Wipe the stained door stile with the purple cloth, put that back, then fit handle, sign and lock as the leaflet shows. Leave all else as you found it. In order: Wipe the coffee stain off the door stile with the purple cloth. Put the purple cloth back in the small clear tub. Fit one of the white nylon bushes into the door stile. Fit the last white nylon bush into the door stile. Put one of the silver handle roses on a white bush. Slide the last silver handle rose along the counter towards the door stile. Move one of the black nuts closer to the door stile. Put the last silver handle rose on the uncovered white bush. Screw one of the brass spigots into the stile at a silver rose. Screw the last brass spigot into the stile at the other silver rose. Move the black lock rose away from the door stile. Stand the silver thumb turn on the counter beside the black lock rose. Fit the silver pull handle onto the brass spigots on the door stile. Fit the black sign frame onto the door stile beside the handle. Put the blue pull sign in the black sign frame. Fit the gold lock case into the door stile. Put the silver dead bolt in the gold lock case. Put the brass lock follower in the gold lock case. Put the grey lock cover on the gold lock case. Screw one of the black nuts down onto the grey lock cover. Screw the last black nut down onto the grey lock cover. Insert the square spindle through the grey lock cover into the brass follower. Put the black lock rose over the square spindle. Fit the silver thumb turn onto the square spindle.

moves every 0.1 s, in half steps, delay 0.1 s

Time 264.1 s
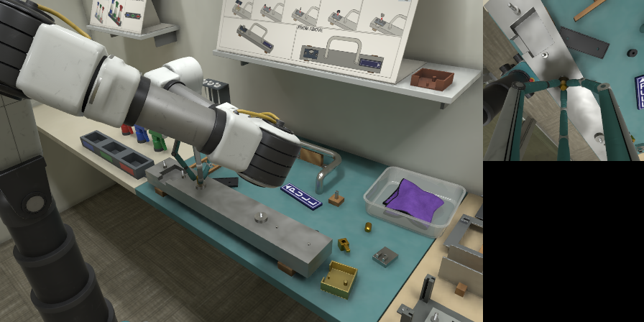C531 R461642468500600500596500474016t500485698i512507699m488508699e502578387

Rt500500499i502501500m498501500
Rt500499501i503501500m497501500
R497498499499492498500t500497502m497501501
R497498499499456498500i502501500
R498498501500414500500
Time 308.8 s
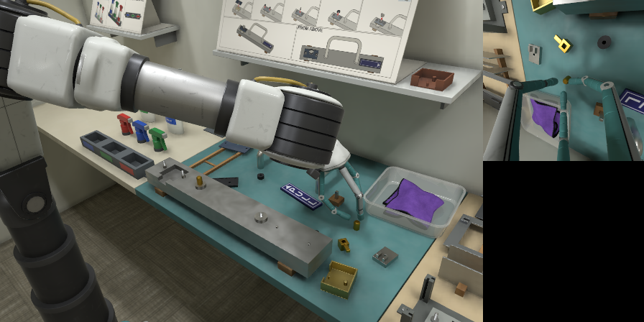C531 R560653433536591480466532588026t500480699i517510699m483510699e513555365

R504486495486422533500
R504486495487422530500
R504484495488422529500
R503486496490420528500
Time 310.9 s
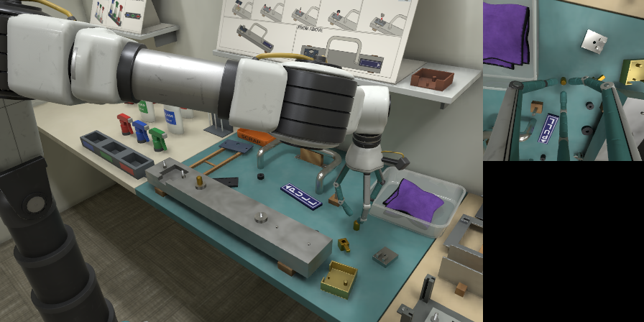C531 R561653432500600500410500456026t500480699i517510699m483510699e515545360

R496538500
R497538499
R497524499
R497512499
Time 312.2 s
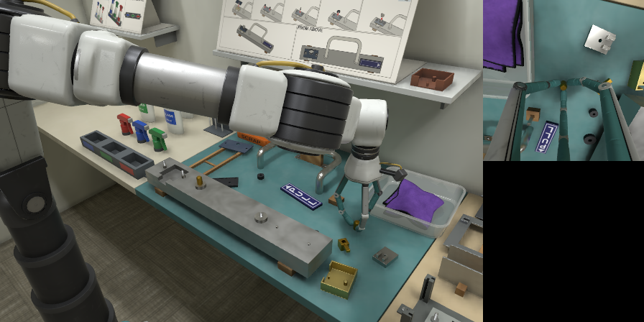C531 R561661432500600500410500456015t500487699i513507699m488507700e515549362

Rt500499500i497498501m501500500
Rt500503499i497499499m504498498
Rt500509497i491495496m510494496
Rt500512496i489494495m513492495
Rt500510496
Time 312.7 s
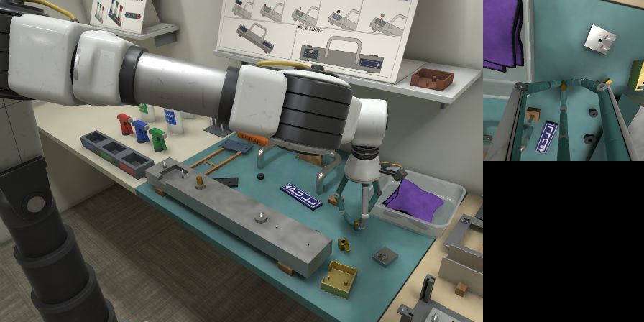C531 R561661432500600500410500456011t500489699i511506699m489507699e515549362

Rt500509497m513492495
Ri489494496
Rm513491495
hold
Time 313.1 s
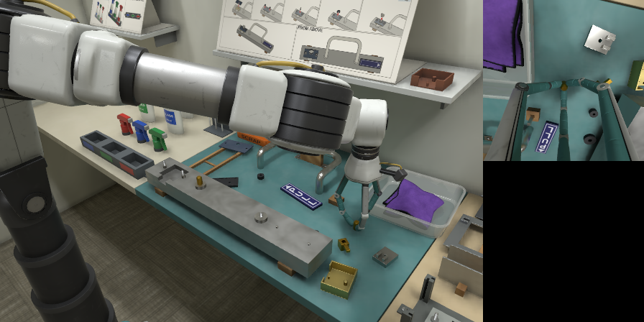C531 R561661432500600500410500456010t500490699i511506699m489507699e515549362

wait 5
R495494498
R488480500
R476462497
R443448497
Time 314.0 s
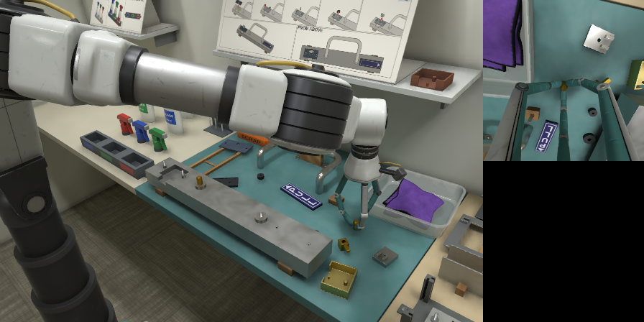C531 R560659432500600500410500456010t500490699i511506699m489507699e515548361

R410442494
R384440492
R373440492
R368440492i488494495m514491494
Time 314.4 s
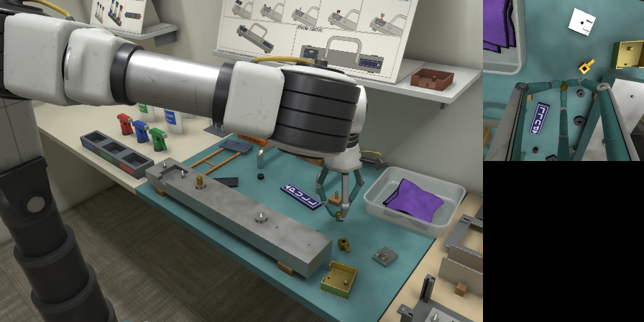C531 R547651432501600500410501456010t500490699i511506699m489507699e514544353

R367440490t500510496i486493494m515490493e490474453
R368438492t500511496i484492493m517489492
R368438492t500512496m518489492
R368440492
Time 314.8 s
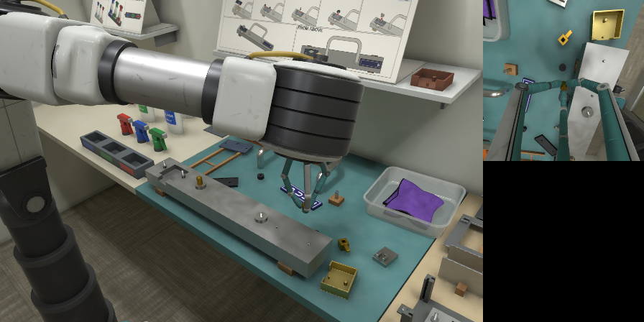C531 R523640430501600500410501456010t500490699i510506698m489506699e512539343

R373444492
R389464492
R413486495t500508498i489495496m513493495
R445506496
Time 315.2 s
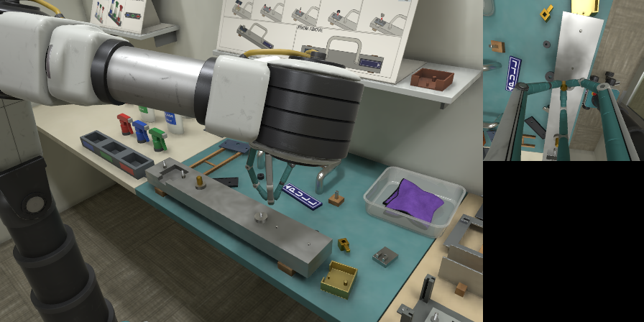C531 R506633429501600500410501456010t500490699i510506698m489506699e512538341

R471514497m513492495
R488512500t500508497
hold
hold
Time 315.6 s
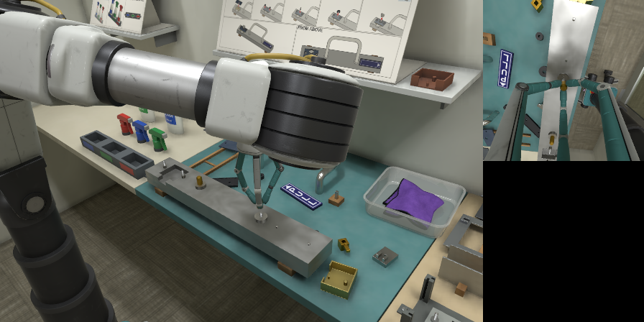C531 R501635428500600500410500456010t500489699i510506699m489506699e511540341

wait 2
R500498500
R504498500
R504500500
R502502499
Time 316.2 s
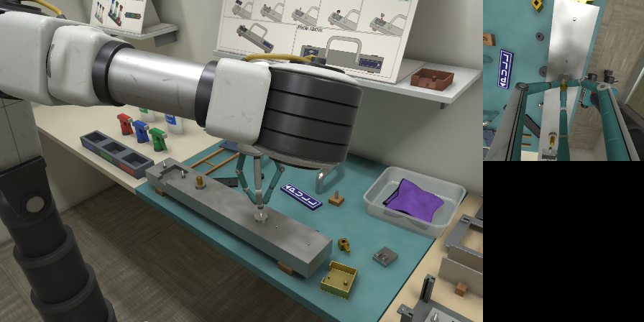C531 R502636429500600500410500456010t500489699i510506699m489506699e512540341

R497508499
R496514500
R496518500
R497518499500498500500
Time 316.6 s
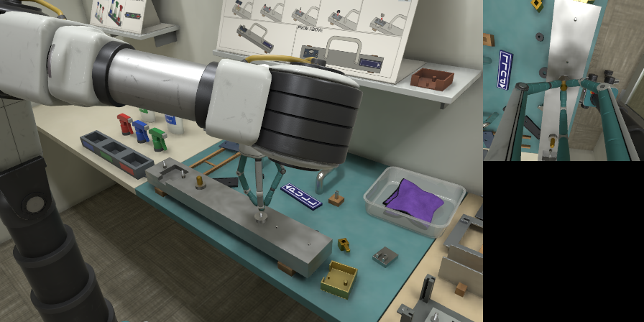C531 R502638429500600500410500456010t500489699i510506699m489506699e512540341

R497512499500484500500
R498506501500470500500
R498502501500458500500
R498502501500454500500t499509497i488493495m516492494
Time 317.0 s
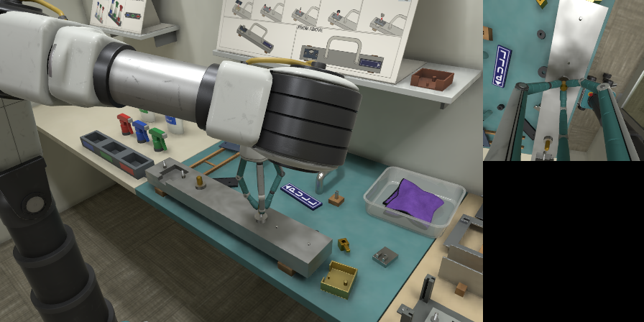C531 R502640429500600500417500445010t500490699i510507698m489506699e512541342

R497502499500452500500t499511497i487491495m518492493
R497502499500452500500t499512496i485490494m520491492e501492497
R497506499500464500500i485491494
R497508499500476500500m518490493
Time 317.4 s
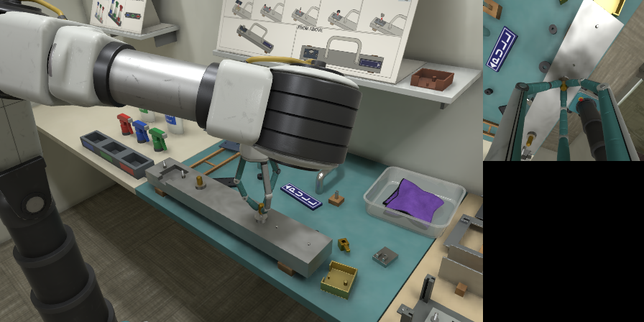C531 R502640429500600500434500425009t500490699i510506698m490506699e512540342

R497512499500488500500t499512496
R496512497500492500500
R495512498
R495512498
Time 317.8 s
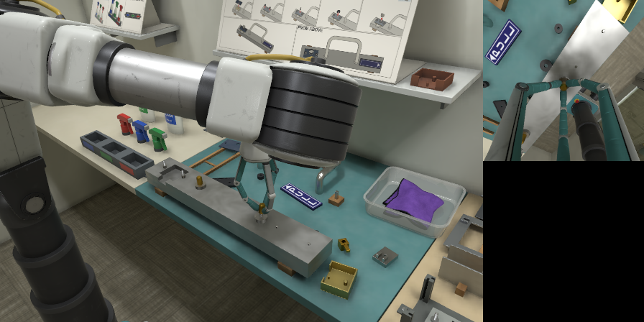C531 R502640429500600500438500422009t500490699i510506698m490506699e512540342

hold
hold
hold
hold
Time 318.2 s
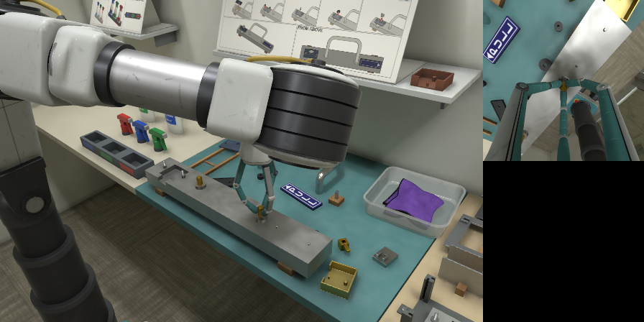C531 R502642429500600500438500421009t500491699i510506698m489507700e512541343

hold
Rt499509497i486493495m517490493
Rt499507498i489495496m515491494
R499500498499508498500t499506498i491496497m513493495
R499500498499544498500t499505498i492496497m512493495
R499500498500588500500t499504499i493497498m511494496
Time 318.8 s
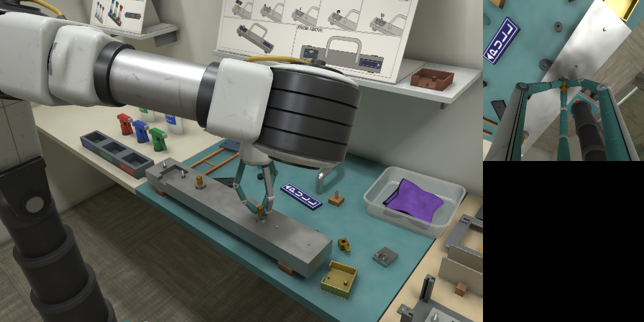C531 R502642429500600500437500423010t500490699i510506699m489507700e512541343

R499500498500622500500t499504499
R499500498500638500500t499505498i491496497m512492495
R499500498500644500500e496504493
R499500498500646500500t499505499i491497497m510492496
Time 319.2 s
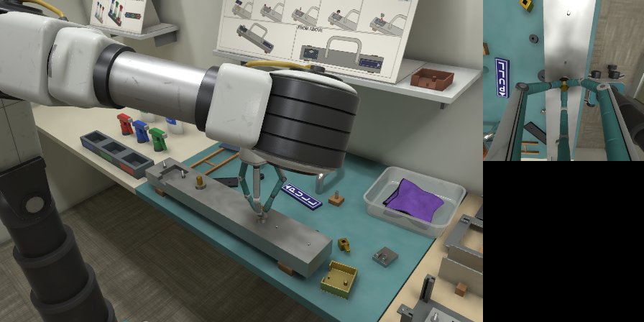C531 R502642429500600500401500486010t500490698i511506699m490508699e511542342

R500500500500646500500t499506498i489496496m513490494
R498500501500644500500t499507498i487495495m515489493
R498500501500644500500t499507498m513490495
R498498501500644500500e497504499
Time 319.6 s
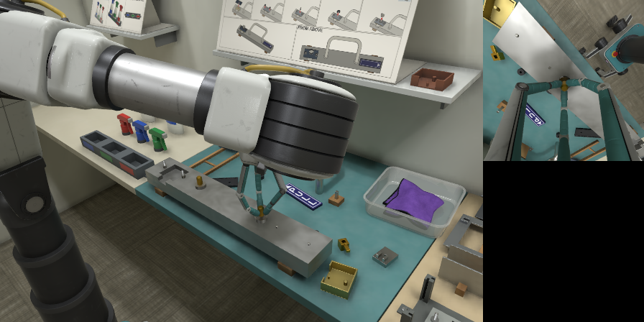C531 R502642429500600500416500554010t500490699i511506699m490507699e511543341

R501498502500646500500m513490495
R501498502500646500500
R501500502500646500500t500507498i487498496m511490495
R501500502500646500500t500506498i488499496m510491495
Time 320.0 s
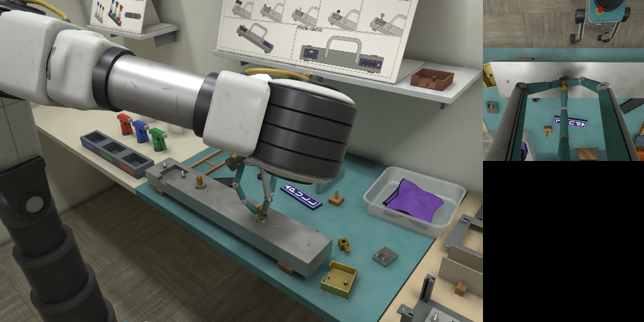C531 R501642429500600500492500600010t500490699i512505699m491507699e511545341

R501498502500644500500i488500497m509491496
R501498502499644498500t500506498i489500497m508492496e498502496
R503498501499644498500t500507498i488499497m511491495
R503500501499646498500t500509497i487498496
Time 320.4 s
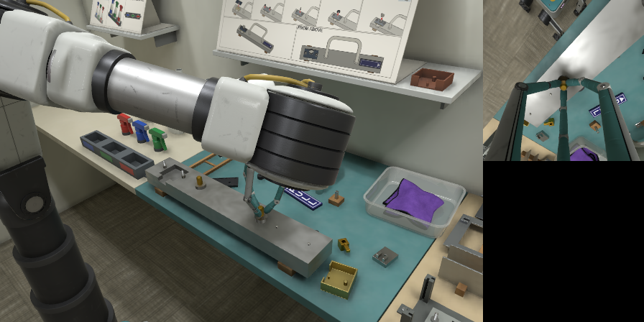C531 R501642429500600500566500575011t500488699i511505699m491506699e510546341

R502500499500646500500m512491495
R502498499500646500500
R502498499500646500500t500510497i487498496
R502498499499646498500e497504495
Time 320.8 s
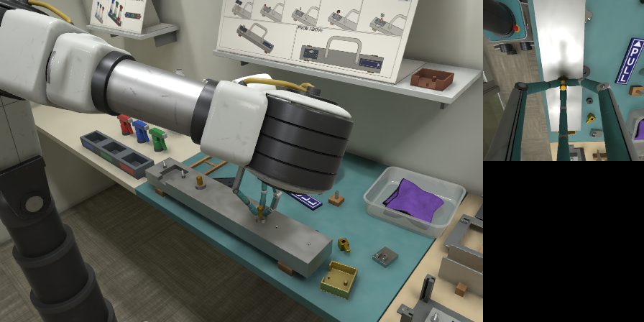C531 R501642429499600500600501503010t500488699i511505698m490505699e510548340

R502498499499644498500
R502498499499638498500
R502498499499600498500i489499497m512492495
hold
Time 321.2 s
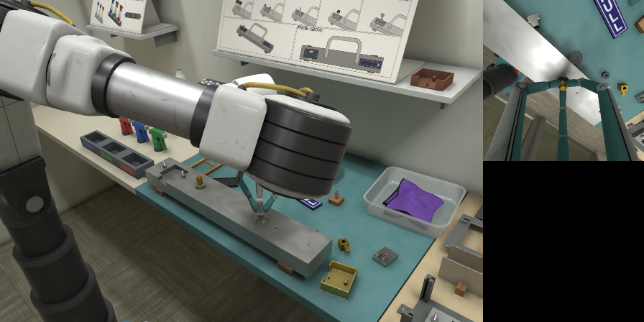C531 R501642429499600500575500434010t500488699i509505698m489504699e509549340

Rt500509497i491499497m512494495
Ri492498497
Rt500508497
hold
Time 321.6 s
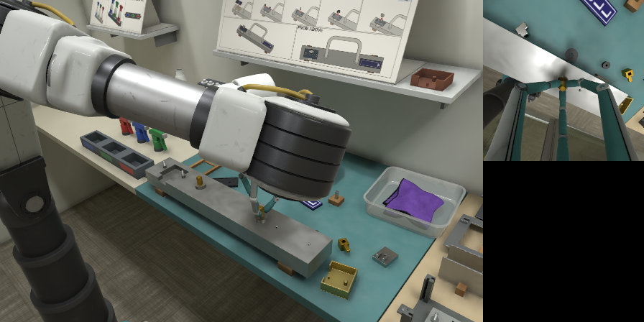C531 R502642429500600500569500428011t500488699i509505698m488504700e509549340

R499500498t500504499i496499499m506497498
Rt500500501i500501500m500500501
R497500499500478500500t500499500i501501500m499501500
R497500499500436500500t500499500i501501500m499501500
R497498499500396500500t500499499i502501500m499501499e503488496
R496498500500372500500t500498500i503502500m498502500
R497496499502364499500t500496500i504502501m497503500
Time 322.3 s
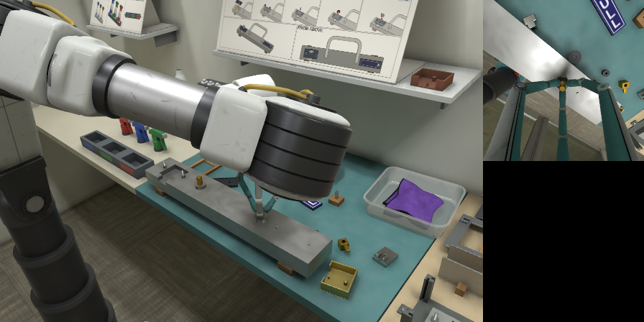C531 R502642429500600500586500449015t500485700i511506698m486505700e509549340

R496498500500360500500t500496500i504502501
R497496499500360500500t500498500m499502500
R496498502500360500500i502501500e504488503
R498496501500360500500
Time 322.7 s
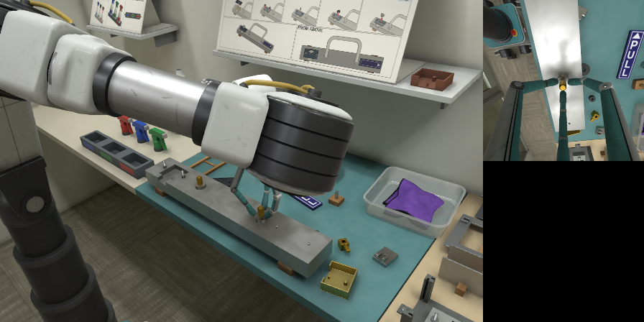C531 R502642429500600500597500524024t500481700i515509699m484508700e510547341

R498498501500360500500
R497496499500360500500
R496498500500360500500
R497498499500360500500e503486496
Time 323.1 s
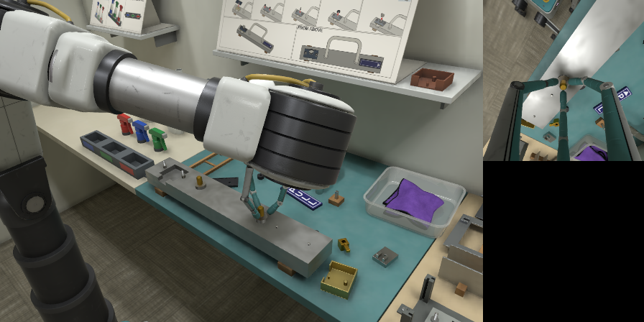C531 R502642429500600500542500591024t500481700i516509699m484509700e510546341

R498498501500360500500
R497498499500360500500
R498496501500360500500
R497498499500360500500
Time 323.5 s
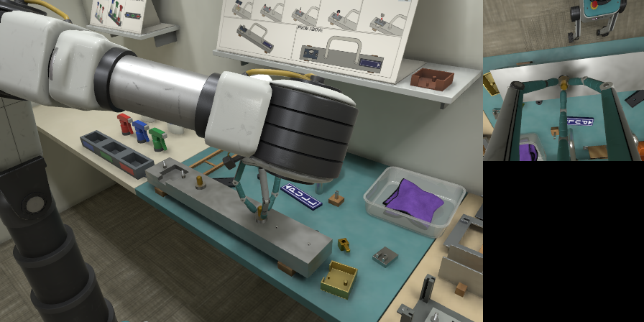C531 R502642429500600500465500594024t500481700i516509699m484509700e511544342

R498496501500360500500
R497498499500360500500e502488499
R496498500500360500500
R496498500500360500500
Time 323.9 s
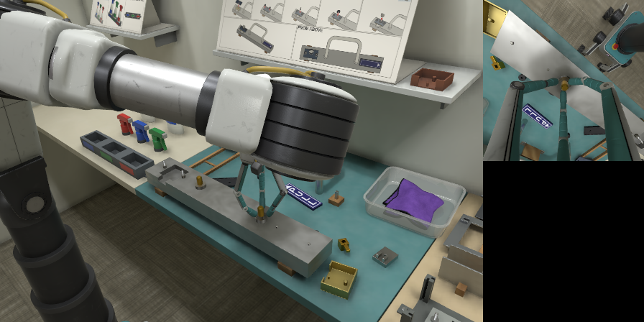C531 R502642429500600500413500549024t500481700i516509699m484509700e511544342

R496498500500360500500
R497498499500360500500
R497498499500360500500
R497496499500362500500e502488499
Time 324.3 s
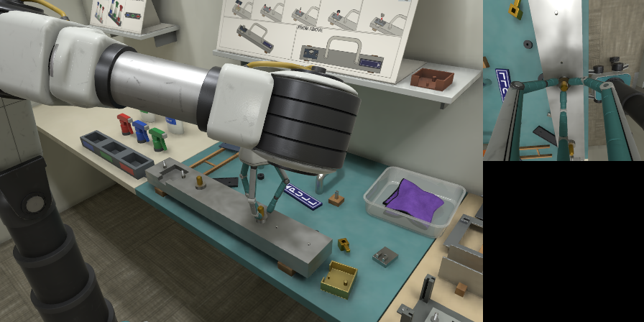C531 R502642429500600500407500463024t500481700i516509699m484509700e512542343

R498496501500362500500
R498496501500360500500
R498498501500360500500
R497498499500384500500
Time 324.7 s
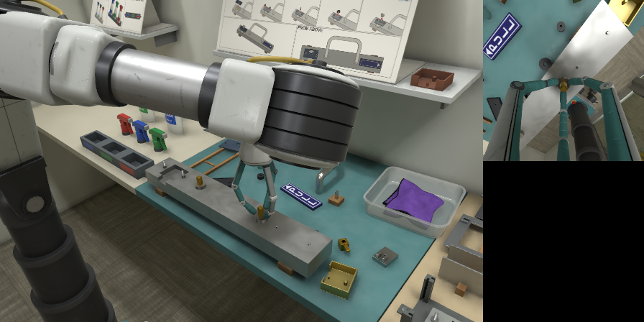C531 R502642429500600499451500413024t500481700i516509699m484509700e512541343

R496498500500426500500
hold
hold
hold
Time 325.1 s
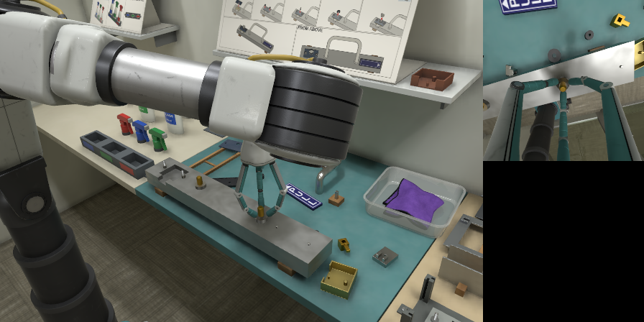C531 R502642429500600499501499400024t500481700i516509699m484509700e512541343

hold
Rt500503500i498499500m503499500
Rt500505500i496498500m505497500
Rt500505500i496498500m505497500
Rt500504500i496498500m504498500
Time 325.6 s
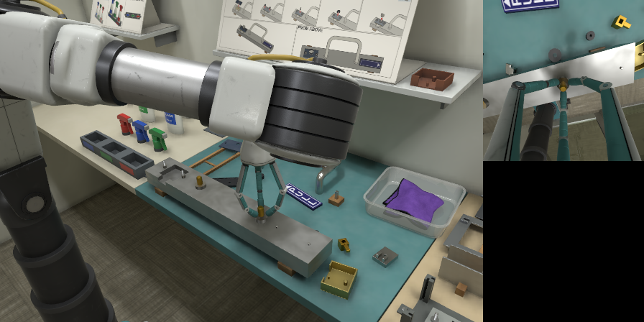C531 R502642429500600499502499400019t500484700i514508699m486508700e512541343

Rt500502499i498499499m504498498
Rt500506497i493496497m510495496
R498498501502506499500m509495496
R500498500502544499500t500506498i494496498m510494496e499494494
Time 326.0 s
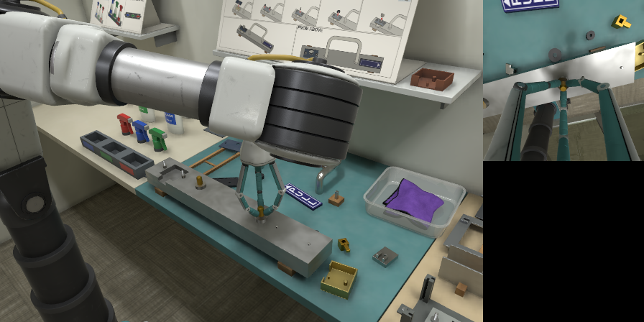C531 R501642429500600499502499400011t500488698i510506698m489507699e512541343

R499498498500586500500t500507498i492495497m512492495
R500498500500620500500t500509497i489494496m514491494
R498498501500634500500t500510497i487494495m516489493
R498498501500638500500t500511496i485493494m518487492
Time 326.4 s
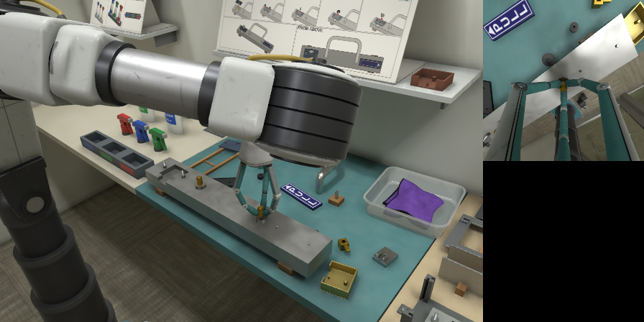C531 R502642429500600500456500410010t500489698i510505698m489507699e512540343

R498496501500640500500t500512496i482492493m520486491
R498496501500640500500m519485491
R498496501499640498500e498502496
R498496501499640498500i481493492
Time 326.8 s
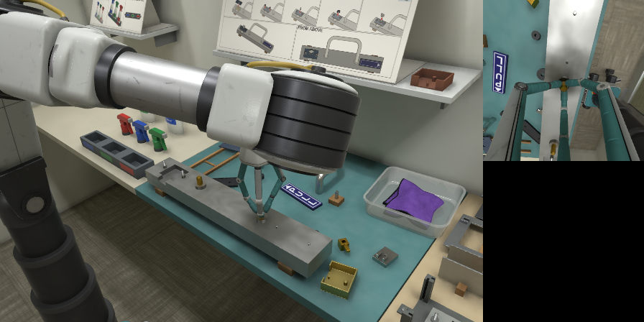C531 R502642429500600500405500468009t500490698i510505698m490507699e512542342

R498496501499640498500
R498496501500640500500
R499496503500640500500
R499496503500640500500
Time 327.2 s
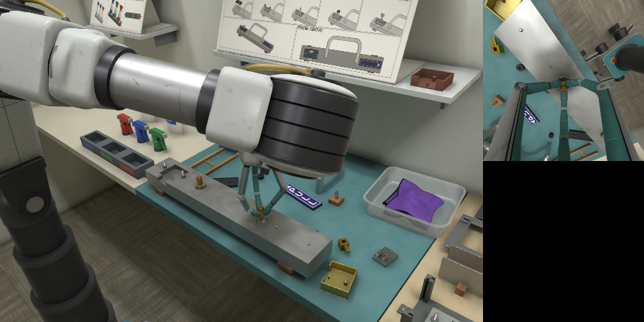C531 R501642428500600500411500545009t500490698i510505698m490507699e511543342

R499496503499640498500e498502492
R501496502499640498500i480494492m518484491
R501496502499640498500
R501496502499640498500
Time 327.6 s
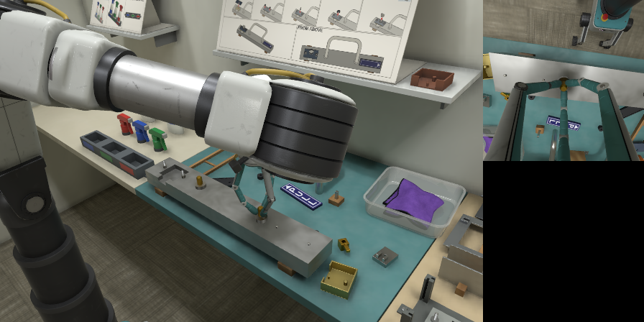C531 R501642429500600500469500595009t500489698i510505698m490507699e511544342

R501496502501640497500
R501496502501640497500e497502495
R503496501502640499500
R503496501500640500500i479495492m517485491
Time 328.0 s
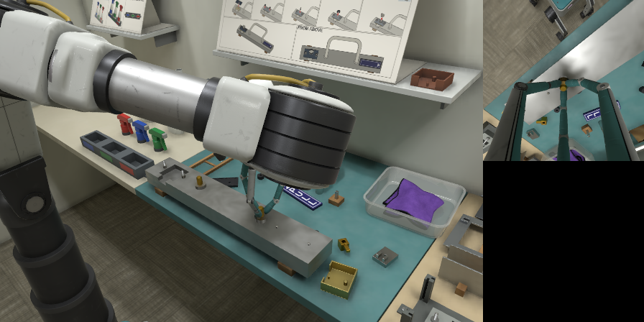C531 R501642429500600500554500584009t500489698i510505698m490506699e510546341

R502496499500640500500
R502496499499640498500
R501496497499640498500
R501496497499640498500e497502495
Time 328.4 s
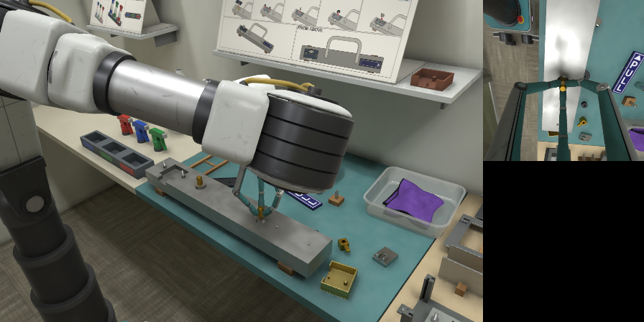C531 R501642429500600500595500530009t500488699i509505698m489505699e510547341

R501496497500640500500i481496492m519488491
R499496498500640500500
R499496498500634500500
R498496496499596498500
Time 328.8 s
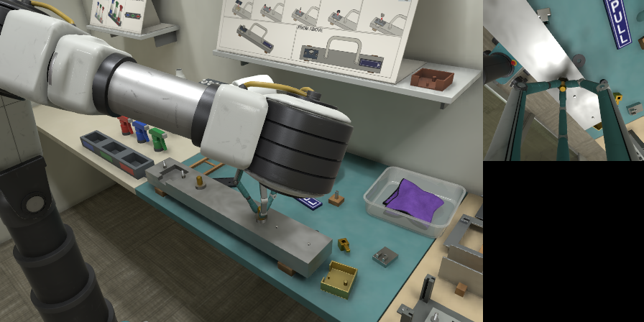C531 R502643429500600500588501453009t500488699i508505698m488505699e509548340

R496496497499554498500i483495493m520488491
hold
R497496499
hold
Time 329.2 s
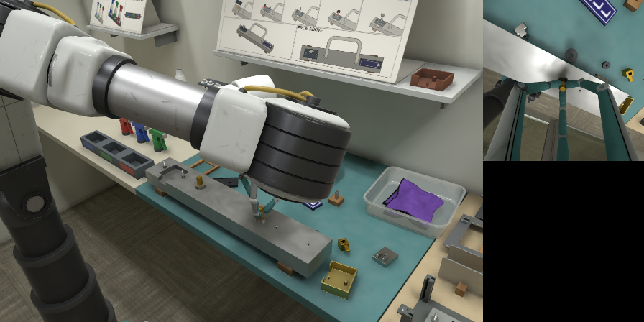C531 R502643429500600500568500427009t500488699i508506698m488505699e509549340

hold
Rt500507498i492497497m511494496
R496496497t500499500i500500501m501500500
Ri501501500m499500500
Rt500499500i501501500m499501500
R496498500t500499499i501501499m498501499
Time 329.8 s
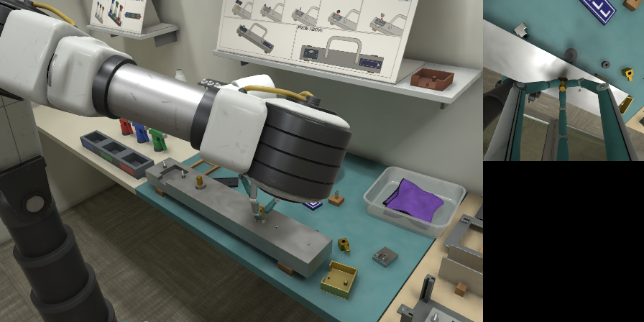C531 R502642429500600500568500427014t500486699i510506698m487505700e509549340

Rt500498500i502502500m498501500
Rt500497500m497501500
Rt500498500m498501500
R496498500500476500500i503501500m499502500
R496498500500434500500t500499500i504501501m499502500
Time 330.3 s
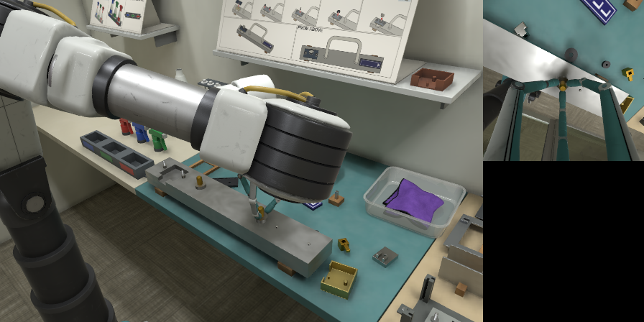C531 R502642429500600500569500427020t500483699i512508698m484507699e509549340

R497498499500394500500t500499501m500502500e504486498
R498496501500372500500t500499501i502501501
R498496501500364500500
R498496501500362500500
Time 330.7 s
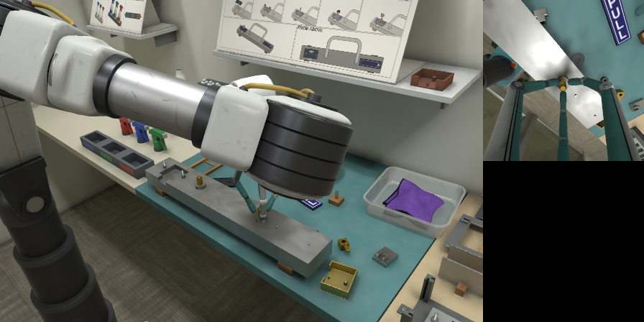C531 R501643429500600500594500466023t500482699i515509699m484509699e510548341

R497498499500360500500i501500500
R497498499500360500500
R497498499500360500500e503486501
R496498500500360500500
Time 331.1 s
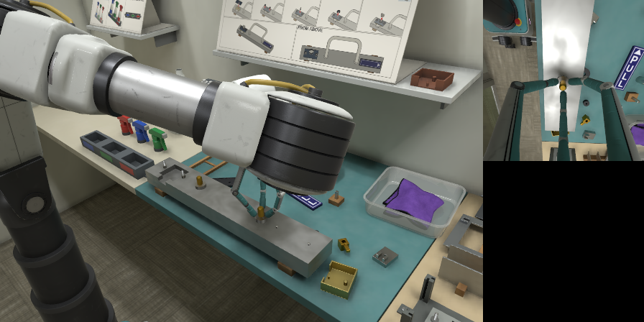C531 R502642429500600500586500551024t500482700i516509699m484509699e510547341

R497498499500360500500
R496498500500360500500
R498496501500360500500
R497498499500360500500
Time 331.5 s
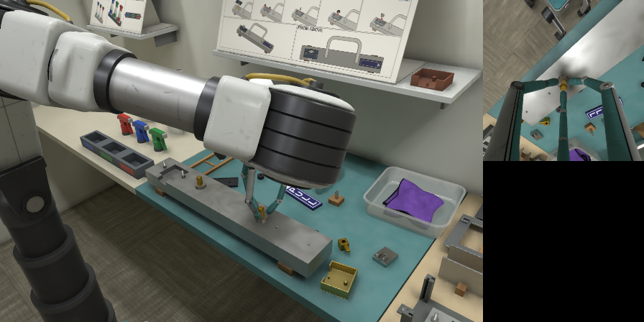C531 R501642429500600500533500594024t500482700i516509699m484509699e510546341

R497498499500360500500e503486501
R497498499500360500500
R498496501500360500500
R498498501500360500500
